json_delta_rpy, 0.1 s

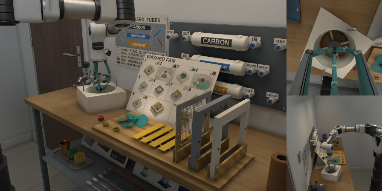R 554 -185 91, 0 0 -100, -63 -77 0, 12, tips 0 -11 199, 11 6 199, -12 7 199. Base. Camera -600 -951 513, 86 39 -32, 41 -91 -1

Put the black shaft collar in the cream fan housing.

{"arm": {"position": {"x": -0.3, "y": 0.0, "z": -1.2}, "grip": 0.00}}
